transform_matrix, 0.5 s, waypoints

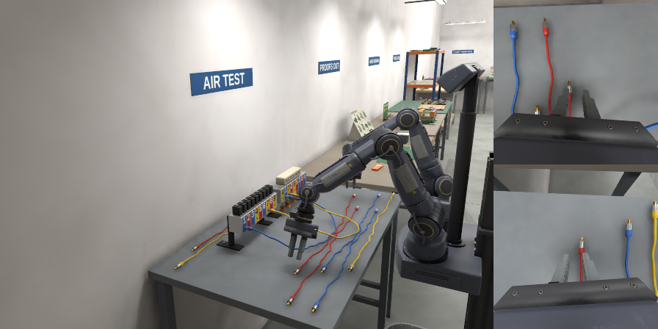R 470 -266 72, 6 -42 -91, -99 -15 0, 24. L 447 512 64, 7 42 -91, 99 -16 0, 24. Base. Camera -42 1629 746, 50 -82 -27, -86 -51 -4
right matrix: 0.137 -0.989 0.059 0.470 -0.896 -0.149 -0.418 -0.266 0.422 0.004 -0.907 0.072; gripper: 0.024
left matrix: 0.144 0.987 0.068 0.447 0.895 -0.159 0.417 0.512 0.422 0.000 -0.906 0.064; gripper: 0.024
base: 0.000 0.000 0.000

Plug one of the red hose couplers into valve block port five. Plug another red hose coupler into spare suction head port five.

right matrix: 0.034 -0.999 0.012 0.458 -0.903 -0.036 -0.429 -0.289 0.429 0.003 -0.903 0.052
left matrix: 0.038 0.999 0.017 0.433 0.906 -0.042 0.420 0.514 0.421 -0.001 -0.907 0.051
